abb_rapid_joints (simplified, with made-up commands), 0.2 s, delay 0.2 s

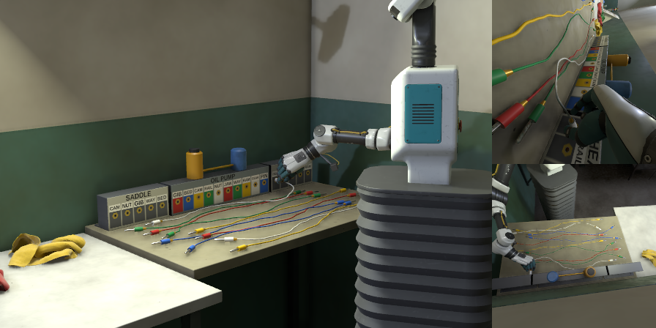R joints 9 55 79 85 -44 -96, 522 -552 870, 59 -35 -73, 51 86 0, 12, tips 15 27 125, 15 66 126, 7 43 73, -10 39 64, -22 40 56. Torso joints 359. Base. Camera -86 1892 1442, 29 -94 -20, -96 -29 -1
MoveAbsJ [9.5,55.0,79.3,84.8,-44.3,-96.0], v10, fine, tool0;
g_MoveTo 12.2;
Set_thumb [14.7,27.5,124.5];
Set_index [15.0,66.1,125.5];
Set_middle [6.7,43.2,73.2];
Set_ring [-9.9,39.3,63.6];
Set_little [-21.6,39.9,56.4];
Set_torso [358.8];
Set_base [0.0,0.0,0.0];

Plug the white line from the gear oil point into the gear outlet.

MoveAbsJ [6.6,57.3,84.0,81.9,-42.9,-87.8], v100, fine, tool0;
g_MoveTo 11.9;
Set_thumb [14.9,27.8,124.4];
Set_index [15.0,65.9,125.3];
Set_middle [5.7,43.2,74.5];
Set_ring [-9.9,40.5,66.4];
Set_little [-21.9,39.9,59.3];
Set_base [-0.1,0.1,0.0];
